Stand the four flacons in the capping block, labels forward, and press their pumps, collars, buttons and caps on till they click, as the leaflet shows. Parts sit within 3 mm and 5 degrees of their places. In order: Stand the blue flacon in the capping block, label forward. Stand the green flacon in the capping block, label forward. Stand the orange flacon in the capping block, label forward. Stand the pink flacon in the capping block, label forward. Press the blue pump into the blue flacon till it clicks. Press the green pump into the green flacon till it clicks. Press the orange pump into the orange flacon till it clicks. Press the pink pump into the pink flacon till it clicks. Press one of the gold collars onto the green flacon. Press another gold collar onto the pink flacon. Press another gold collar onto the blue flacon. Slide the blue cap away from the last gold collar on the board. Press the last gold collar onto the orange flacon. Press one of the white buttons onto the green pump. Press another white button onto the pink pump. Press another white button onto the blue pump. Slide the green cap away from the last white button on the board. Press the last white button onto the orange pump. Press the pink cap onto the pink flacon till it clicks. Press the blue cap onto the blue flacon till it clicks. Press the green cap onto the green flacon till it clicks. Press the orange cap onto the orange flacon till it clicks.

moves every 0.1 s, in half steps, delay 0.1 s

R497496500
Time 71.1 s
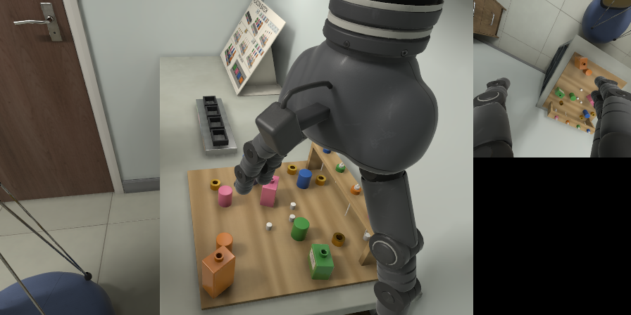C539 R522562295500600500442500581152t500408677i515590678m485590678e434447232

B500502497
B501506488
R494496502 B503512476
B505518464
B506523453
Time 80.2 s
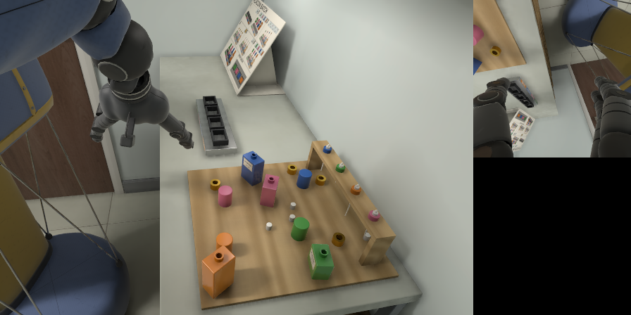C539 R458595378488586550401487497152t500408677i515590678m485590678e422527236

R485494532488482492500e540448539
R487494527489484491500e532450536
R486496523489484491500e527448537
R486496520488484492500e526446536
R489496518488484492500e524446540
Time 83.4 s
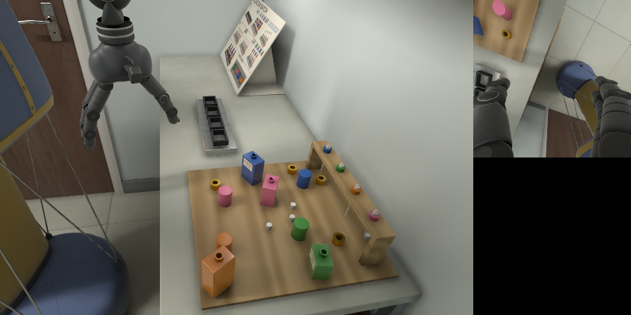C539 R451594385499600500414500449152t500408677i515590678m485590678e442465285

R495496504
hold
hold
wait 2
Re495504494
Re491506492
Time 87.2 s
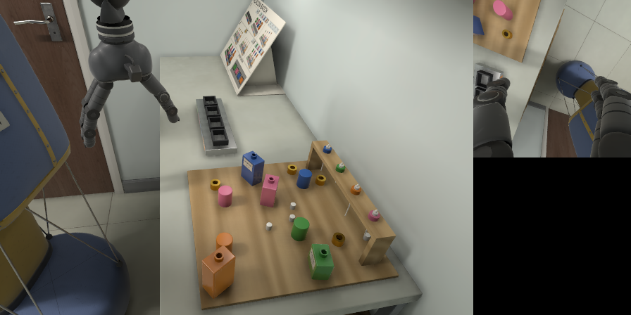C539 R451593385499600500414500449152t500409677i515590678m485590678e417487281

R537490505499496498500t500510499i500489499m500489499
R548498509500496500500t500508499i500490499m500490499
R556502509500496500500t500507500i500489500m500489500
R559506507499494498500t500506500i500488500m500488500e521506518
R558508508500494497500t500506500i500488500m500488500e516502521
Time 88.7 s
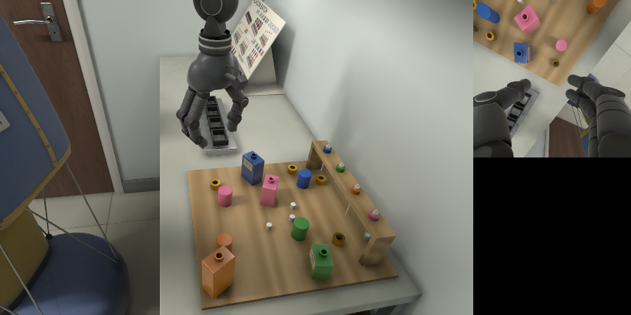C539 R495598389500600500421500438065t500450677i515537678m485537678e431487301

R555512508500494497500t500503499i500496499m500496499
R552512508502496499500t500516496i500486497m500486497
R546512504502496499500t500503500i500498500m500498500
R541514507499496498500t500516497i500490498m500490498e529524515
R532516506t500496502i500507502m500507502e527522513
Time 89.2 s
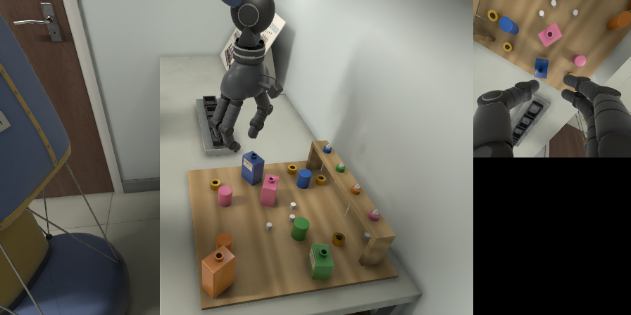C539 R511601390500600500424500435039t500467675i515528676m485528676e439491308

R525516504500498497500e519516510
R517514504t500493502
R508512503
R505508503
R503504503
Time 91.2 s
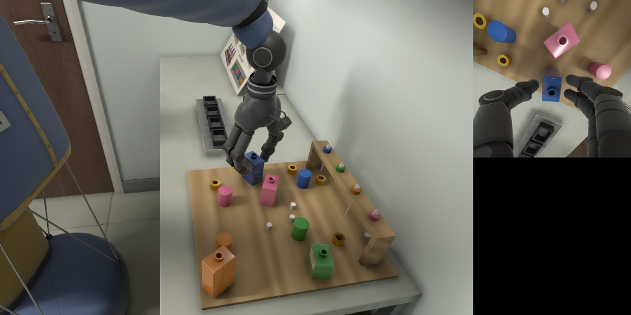C539 R518618390500600500419500441049t500464677i515535678m485535678e449502309

R501498502t500504500i500495500m500495500
R501500502t500505500i500494500m500494500
Rt500505500
Rt500505500i500494500m500494500
R497498503t500505500i500494500m500494500
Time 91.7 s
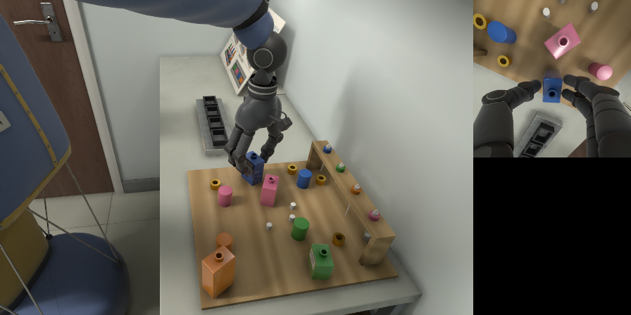C539 R518619390500600500419500441038t500468677i515529678m485529678e449502309

Rt500505500i500494500m500494500
Rt500505500i500494500m500494500
Rt500499500i500499500m500498500
Rt500506498i500495498m500495498
Rt500513495i500490496m500491496
Rt500519493i500487495m500487495
hold
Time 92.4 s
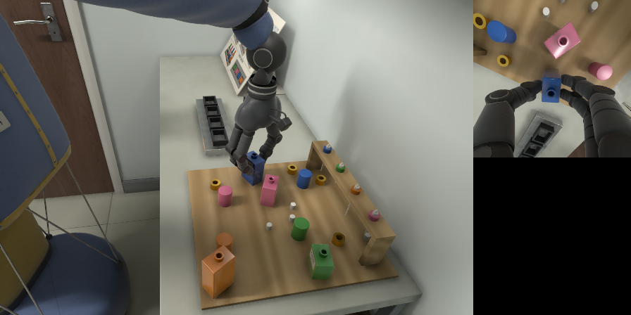C539 R518619390500600500419500441028t500473676i515523678m485523678e449502309

Ri500487496
hold
R498492504500502500500
R495474510
R490454522500504500500
R474446549500510500500e491476529
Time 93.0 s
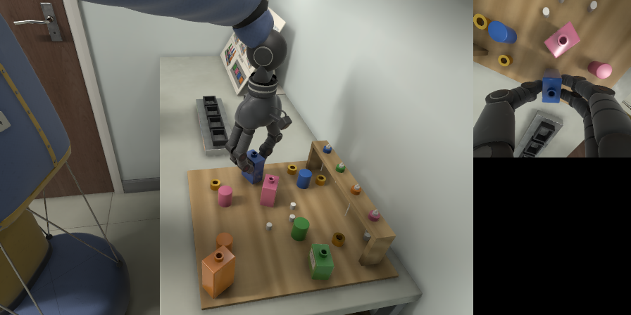C539 R518617391500600500419500442026t500474676i515523678m485523678e449502310

R462452576500516500500e499478544
R456466592498520501500e508488554
R454480596498522501500e516498558
R454488599498522501500e517502559
R453488598500522500500e517504562
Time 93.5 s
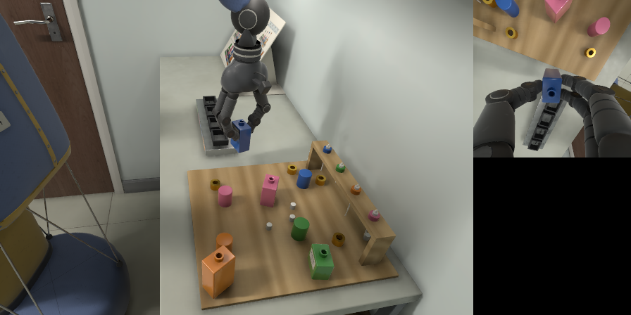C539 R507607413500600499410499457026t500474676i515523678m485523678e449496325

R452488600500522500500e517506565
R453490598500522500500e516506566
R457496588500520500500e509500564
R462504576501516502500e494486563
R472508556501512502500e495490549
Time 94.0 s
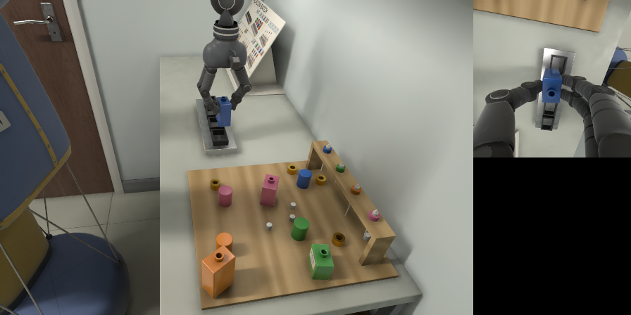C539 R497605436500600498403499474026t500474676i515523678m485523678e452496339

R481512536500508500500
R490512516
R495508507
hold
R497498503
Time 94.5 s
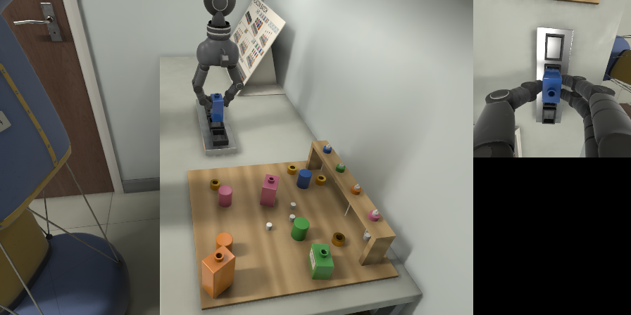C539 R493608445499600498402499480026t500474676i515523678m485523678e452495347

R498498501
hold
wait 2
R497498503500502500500
hold
R498498501500500500500
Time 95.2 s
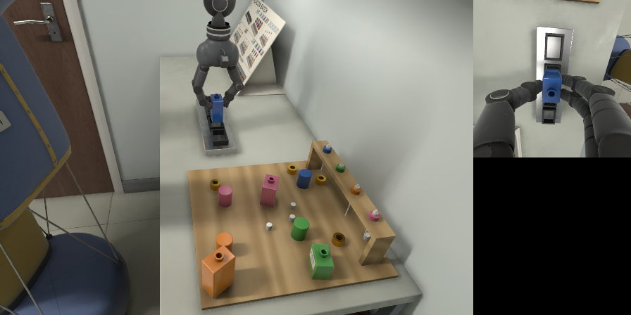C539 R493609445499600499402499481026t500474676i515523678m485523678e452495347

hold
hold
R497500503500500506500
R497504500499500508500
R499508498501500507500
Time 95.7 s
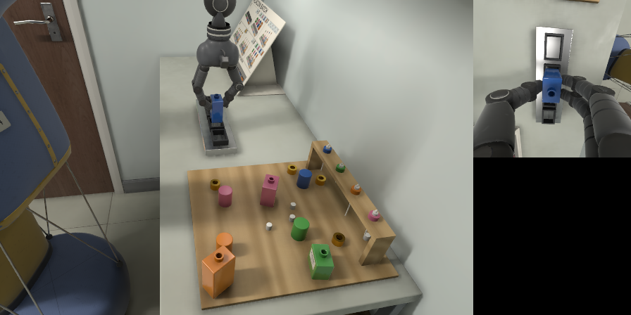C539 R492609445497600499402497481026t500474676i515523678m485523678e452496347

R497512500500498506500
R497518500
R497520503
R497522500
R497528500
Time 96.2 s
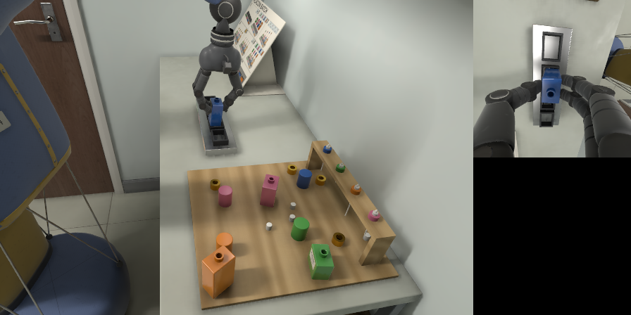C539 R492612444493600499402493480026t500473676i515522677m485522677e454499347

hold
R494518502
hold
hold
R494508500
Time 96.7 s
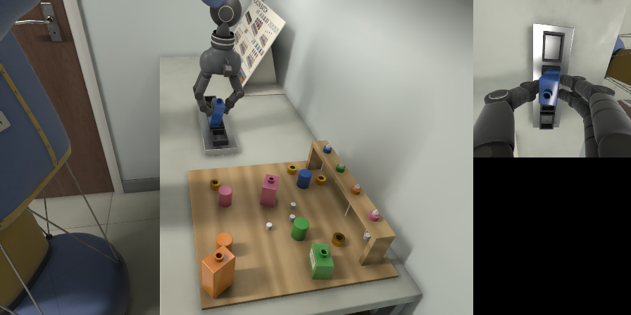C539 R493614444493600499402493480027t500472676i515522677m485521676e455500347

R494504500
R494500500
R496498501
R497494503
R500492503
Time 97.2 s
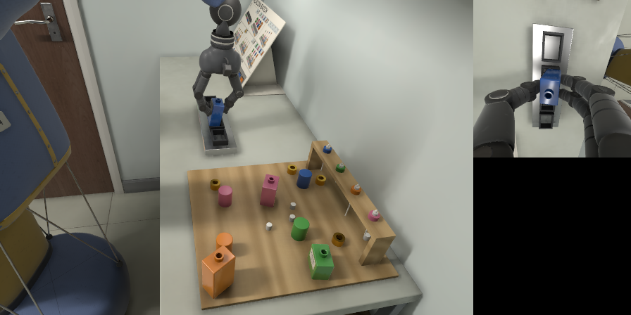C539 R492613444493600499402493480027t500473676i515523678m485522677e455499347

R500490503t500517494i500486495m500486495
R500490503
R498492501
R498494501
hold
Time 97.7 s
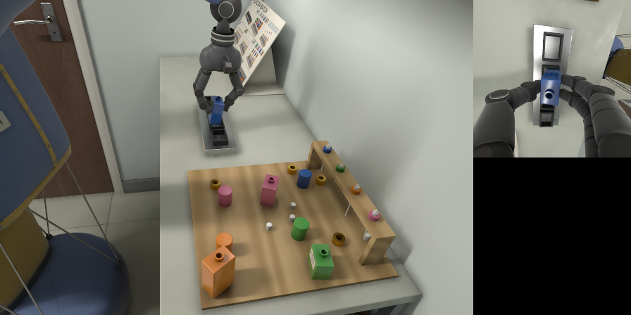C539 R493612444493600499402493480027t500473676i515523678m485523678e454499347

hold
hold
R494486502504502489500
R493478501506502479500e482480470
R492484499506502476500
R494498502504502480500
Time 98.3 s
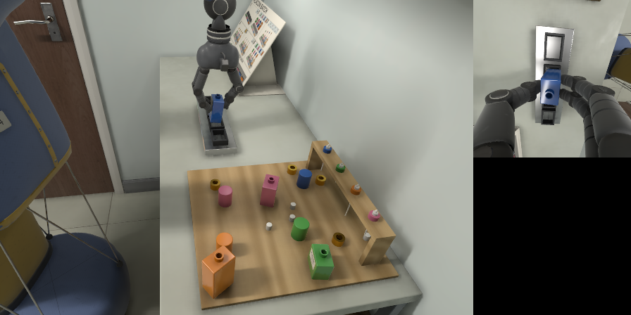C539 R492609444501600501402501481027t500473676i515523678m485523678e452496344

R500506503502502490500
R501506504
R497504503
hold
hold
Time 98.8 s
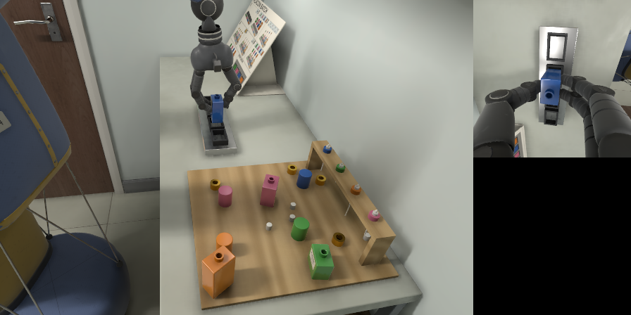C539 R492610445509600503402510482027t500473676i515523678m485523678e451495341

R498498501
hold
hold
hold
R497506503502498499500t500516495
R498514501
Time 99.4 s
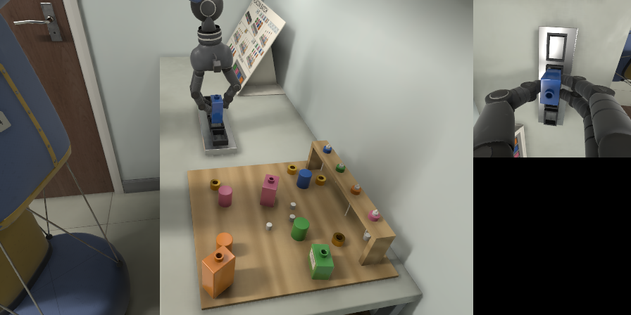C539 R492610444509600503402510482027t500473676i515523678m485523678e451496341

R498520501
R500522503
R500522503499500498500
R498516501
R497506503
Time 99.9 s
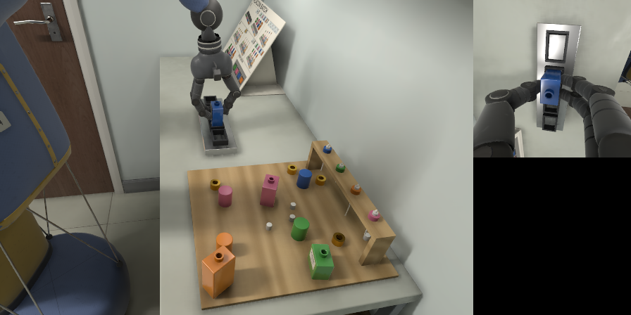C539 R492616444510599503402510481027t500473676i515523678m485523678e454499341

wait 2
R498502501t500508498i500493498m500493498
Rt500499500i500499500m500499500
R498500501t500498500i500501500m500502500
Rt500497500i500503500m500503500
Rt500497500i500504500m500504500
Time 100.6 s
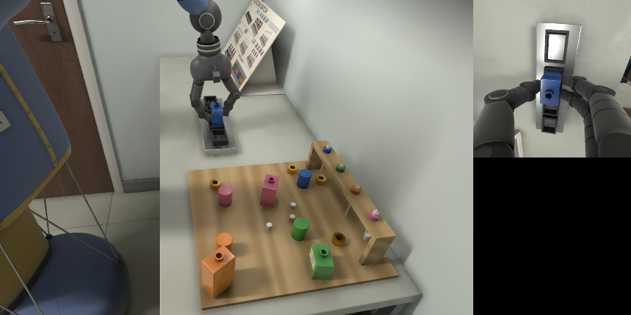C539 R492617444510599503402511481031t500471676i515525678m485525678e454499341

Rt500493500i500510500m500509500
Ri500510500m500510500
Rt500495500
hold
Ri500501500
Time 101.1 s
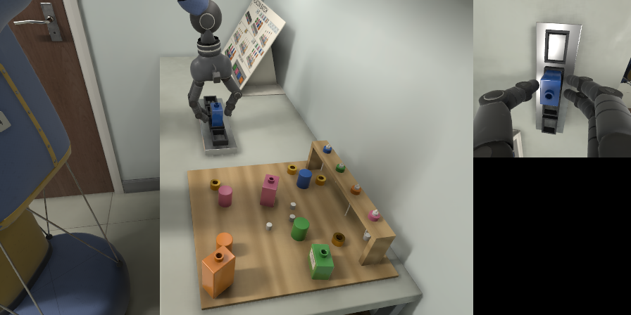C539 R492617444510599503402511481048t500464676i515535678m485535678e454499341

R499484498
R498460494
R503442476e476472473
R516438451501502502500e472470456
R529450427500504503500
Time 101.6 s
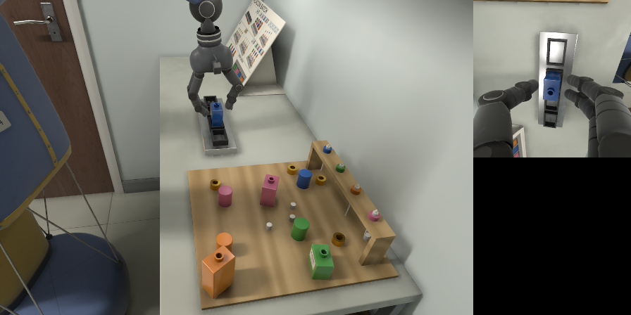C539 R493609440510599503402511481049t500463676i515535678m485536678e451495338

R540472412500506503500
R547492405500506503500
R549502404498506501500
R547502405497506503500e491510444
R546502407497506503500e489508448
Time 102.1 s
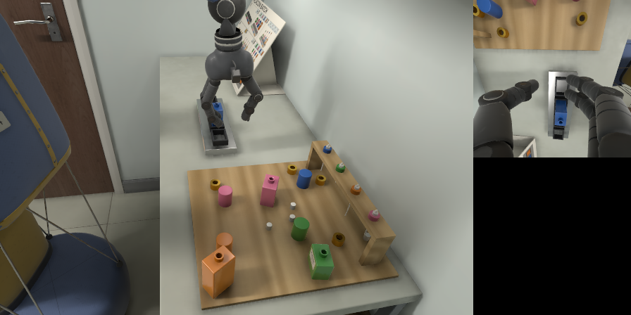C539 R505604415508600503401508486050t500463676i515535678m485536678e446495319

R546502407498506501500e491510447
R546504404498506501500e492512448
R547504402498506501500e492514454
R547504405497506503500e494514460
R547502405497506503500e495514464
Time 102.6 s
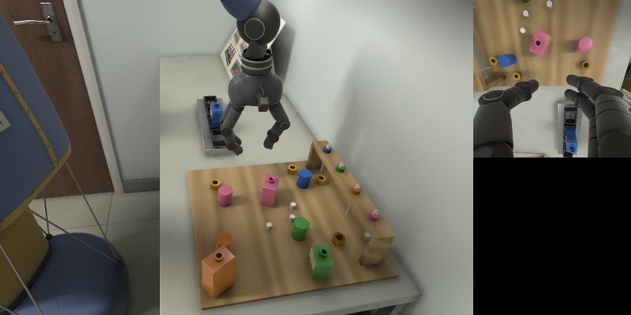C539 R518606388505600503400506492050t500463676i515535678m485536678e443497305

R547502405498506501500e495514464
R546504404498506501500e496514469
R546502404498506501500e499514474
R547502405498506501500e501516480
R547504405497506503500
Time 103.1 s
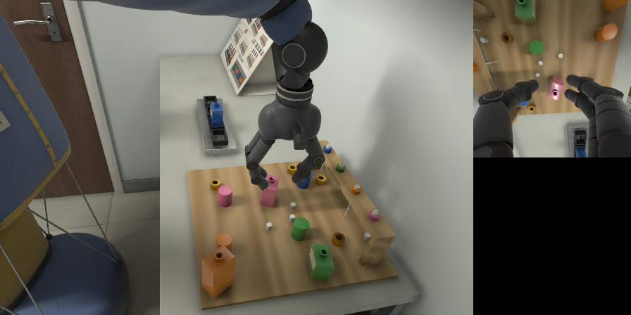C539 R531607361503600502400503497050t500463676i515535678m485536678e441500295

R546504404496506501500
R547504405497506500500
R544504411
R538510422498504501500
R531514438e517516504
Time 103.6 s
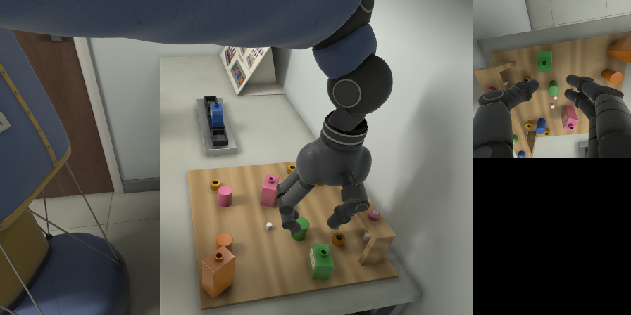C539 R543609335501600502400501502050t500463676i515535678m485536678e442504291

R521518460497504500500
R510514478
R502510490
R499504498
hold
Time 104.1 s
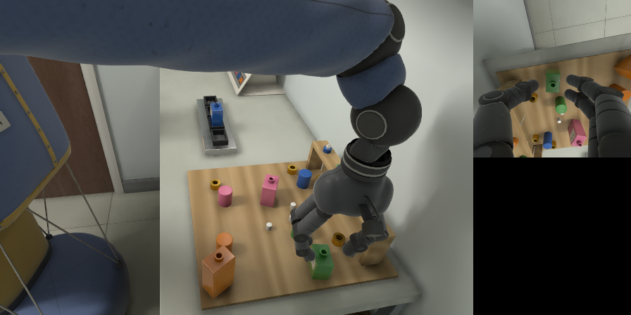C539 R547614327500600501400500504050t500463676i515535678m485536678e444507290

hold
R500498503
hold
hold
hold
R496516501500494500500
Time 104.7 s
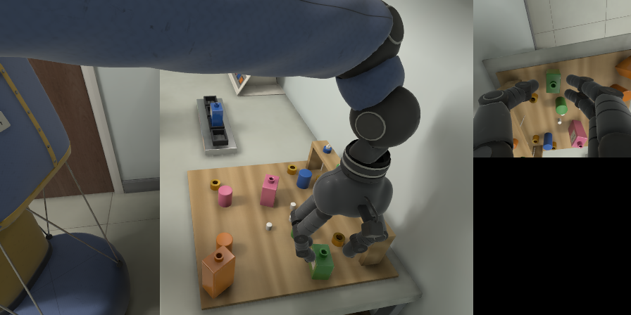C539 R548614327500600500400500504050t500463676i515535678m485536678e444508290

R493534501500490500500
R493540501
R497530503
R498514501499500498500
hold
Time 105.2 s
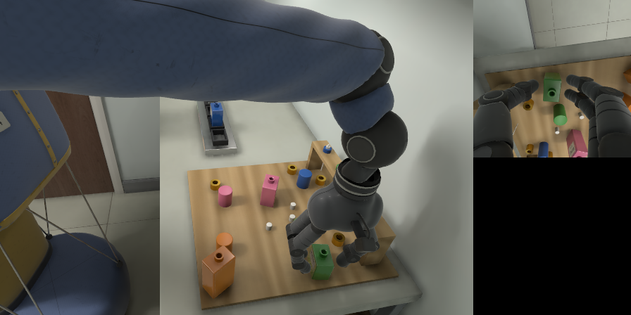C539 R547623326500600500400500500050t500463676i515535678m485536678e445511288

hold
hold
R498500504t500504500i500496500m500496500
R498502504498500501500i500495500
Rt500505500i500495500m500495500
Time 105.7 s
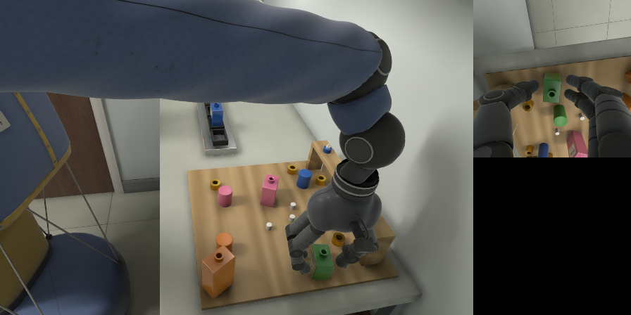C539 R547623327500600500400500500046t500465676i515534678m485534678e445512288

Rt500504500i500495500m500496500
R498496501t500504500i500495500m500496500
Rt500504500i500495500m500496500
Rt500504500i500495500m500496500
Rt500504500i500495500m500496500
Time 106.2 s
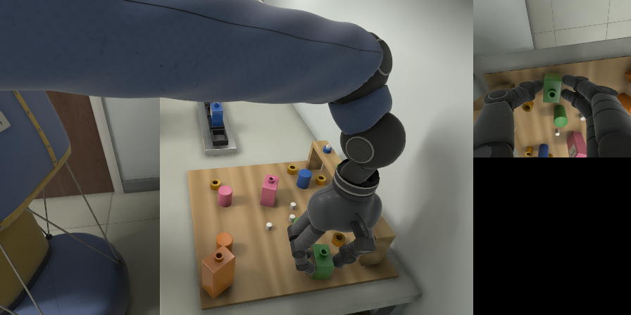C539 R547623327500600499400500500033t500471676i515527678m485528678e446512288

Rt500504500i500495500m500496500
Rt500499500i500501500m500496500
Rt500503499i500497499m500499500
Rt500510497i500492497m500494498
Rt500517495i500487496m500490497
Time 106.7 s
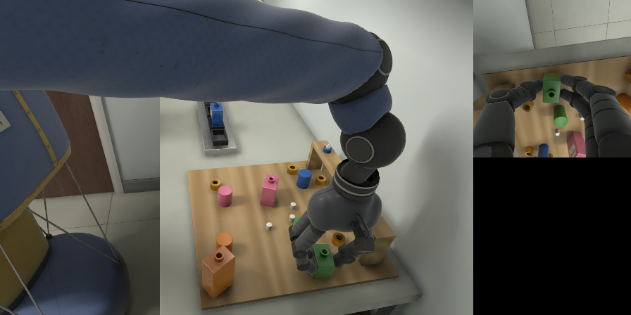C539 R547623327500600499400500500029t500473676i515524678m485525678e446512288

Rt500518494i500486496m500488496
R497492503i500486496m500487496
R498470504
R497444508i500485495
R489418523500498500500e488464526
R482408543e485456534
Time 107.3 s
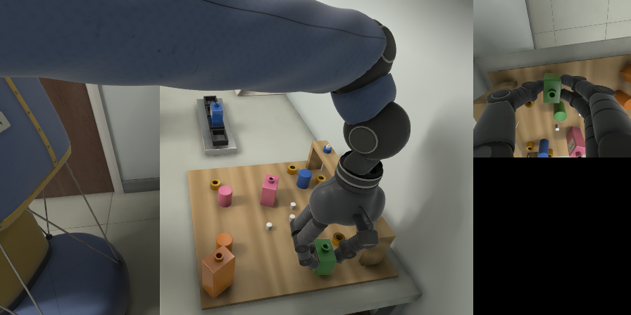C539 R547618327500600500400500500026t500475676i515523678m485524678e445509290

R472420568e489462536
R465446587500498500500e495472534
R460468597
R457482602501496502500
R455488603
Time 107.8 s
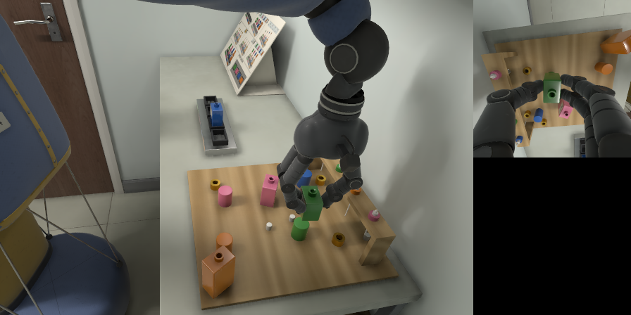C539 R539601346500600500400500498026t500475676i515523678m485524678e440498297

R455490603500498500500
R456490605500496500500e512490538
R455490606e511490543
R456490605501498502500e513494542
R456490605501496502500
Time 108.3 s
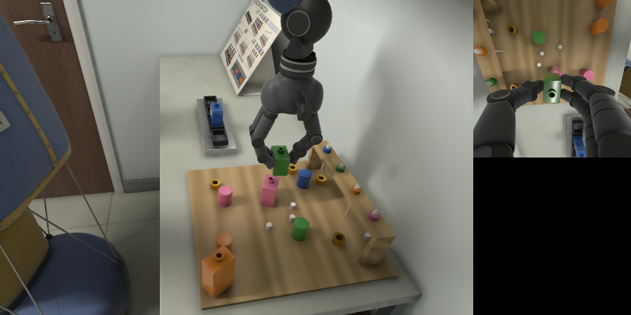C539 R528599374500600499400500495026t500475676i515523678m485524678e442495306

R455490603
R455490603
R457490602501498502500e502482560
R457490602500496500500e493468570
R456488605500496500500e497478566
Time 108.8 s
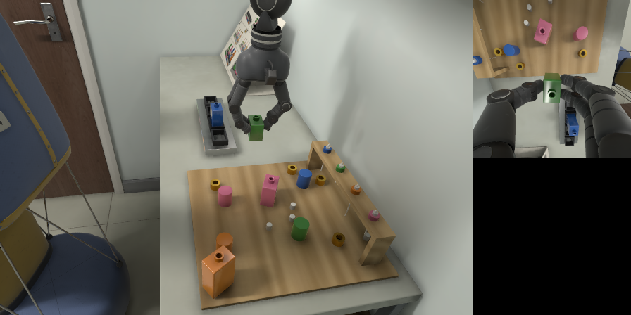C539 R516597404500600499400499492026t500475676i515523678m485524678e443489325

R456490605503496500500e507494560
R457492602
R457490602500498500500
R457490602500496500500
R455490606
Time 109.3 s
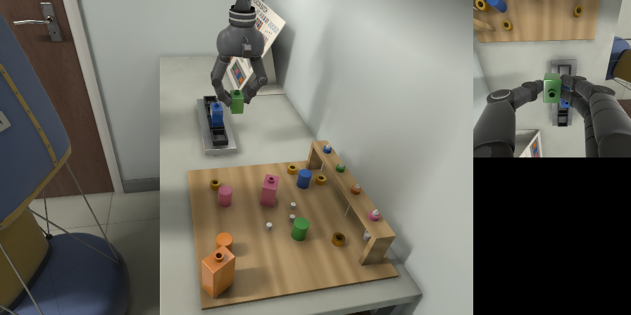C539 R506595429500600499401500490026t500475676i515523678m485524678e444488339

R455490603501498502500e502502572
R455492603500496500500e499500578
R456494605502496499500e499504578
R457500602
R458520595501498502500
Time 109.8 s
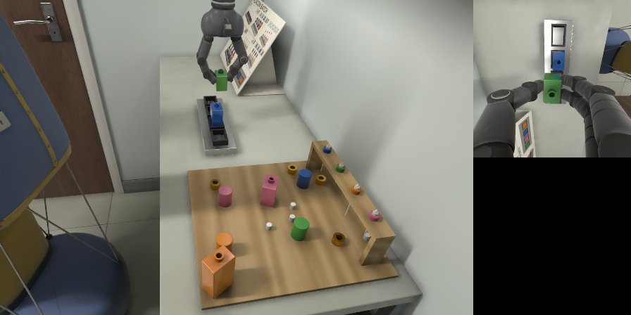C539 R493593460500600499401500486026t500475676i515523678m485524678e444488364

R465540584500496500500
R473562561
R484568536
R491560514
R495542504
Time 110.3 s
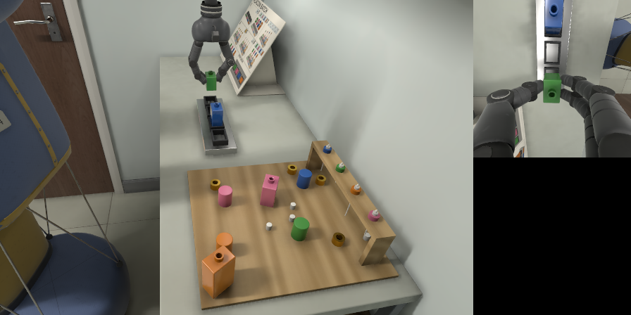C539 R487607477500600498401500485026t500475676i515523678m485524678e450497376

R497524500
R497508500
R497502500
hold
hold
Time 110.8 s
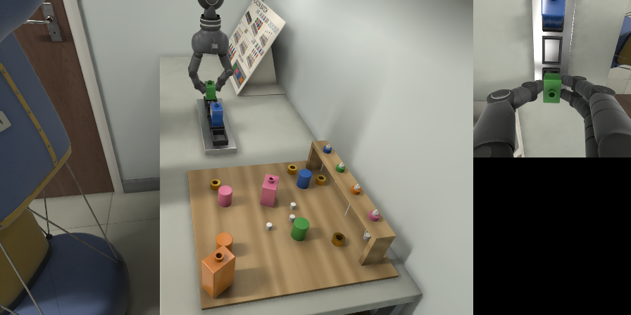C539 R486612477500600499401500485026t500475676i515523678m485524678e452499376

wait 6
R499498498
Re500498500
hold
hold
hold
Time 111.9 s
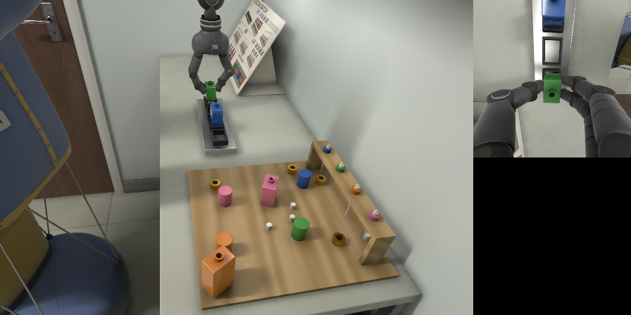C539 R486612477500600499401500485026t500475676i515523678m485524678e452498376

R500506503501500504500
R500516503502498506500
R500522503
R498522501
R497522500
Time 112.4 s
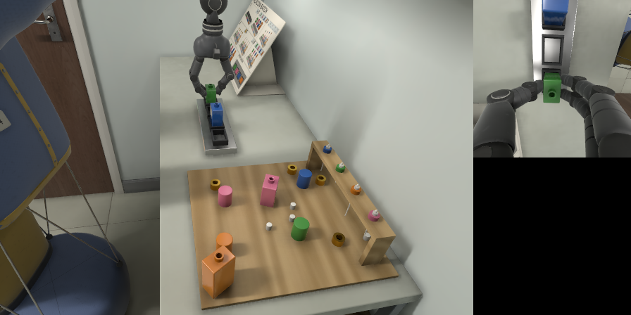C539 R487616477497600500401497484026t500475676i515523678m485524678e454501375

R497520500
R497510500
hold
R497500500
hold
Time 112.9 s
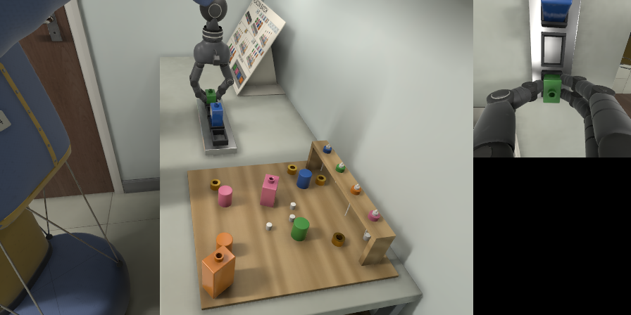C539 R487620478498600500401498484026t500475676i515523678m485524678e456503375

Rt500513496i500489497m500490497
Rt500504499i500496499m500497499
Rt500499500i500501500m500501500
Rt500498500i500502500m500502500
Rt500497500i500503500m500503500
Rt500496500i500504500m500504500
Rt500490500i500510500m500509500
Rt500492500
hold
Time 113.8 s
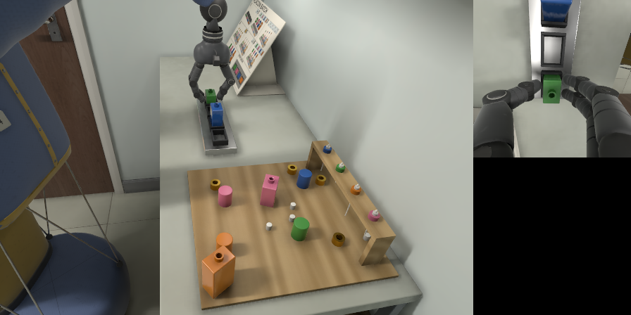C539 R487620477497600500401497484042t500466677i515531678m485531678e456504375

hold
R498494501
R500474497500502500500
R501450489
R504436465500506500500
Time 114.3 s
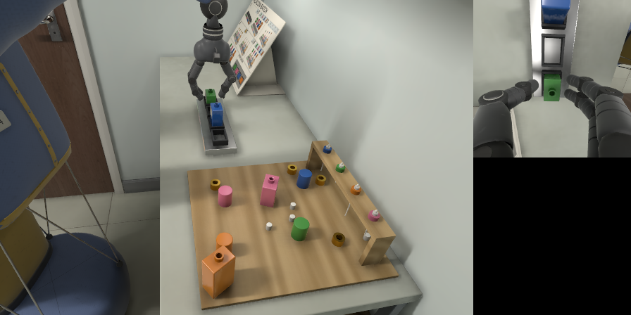C539 R487617477497600500401497485050t500463677i515535678m485535678e455502375

R505434439499512498500e481462445
R507450414500516500500e487470424
R506472401500516500500
R508488397498518501500
R508492397497518500500
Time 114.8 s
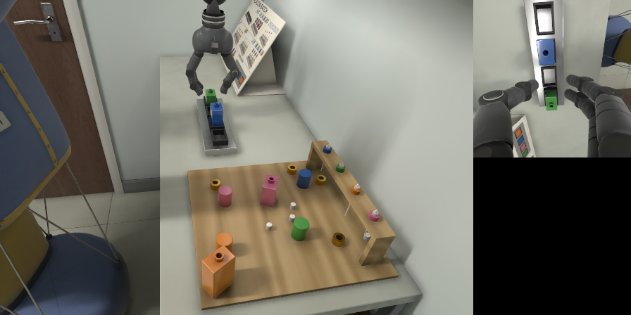C539 R489605457498600501400498496050t500463677i515536678m485535678e451494357

R508494397497518500500e495498409
R508494397498518501500e490498410
R508494397498520501500e487500410
R508494397497518500500
R507496398497518500500
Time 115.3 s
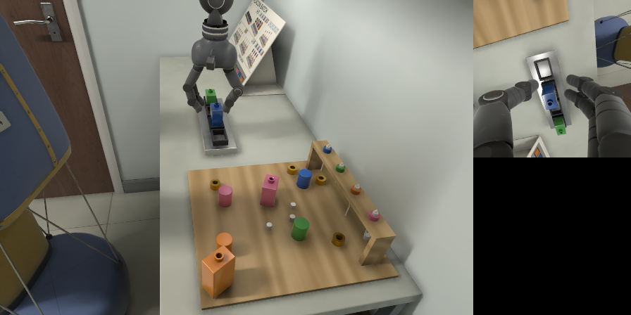C539 R491603428498600501401498515050t500463677i515536678m485535678e449494331

R507496398497518500500
R508496397497518500500e477506413
R509494399499518498500e459486427
R507494398499520498500e449474436
R507492398497520500500e455486433
